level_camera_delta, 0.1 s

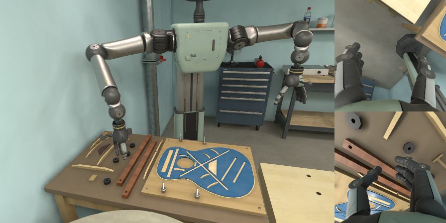R -242 589 816, -1 100 -1, -45 0 89, 30, tips 0 -29 145, 23 19 147, 0 19 146, -23 20 147. L 643 394 982, 0 100 1, -98 1 -17, 126, tips 0 76 145, 23 -74 147, 0 -74 147, -23 -74 147. Base. Camera 670, -1 41 91, 100 3 0

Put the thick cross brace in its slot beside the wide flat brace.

R465501497500516500496t500506499i500497499m500497500r500496500 L500500500500500500500 B500500500
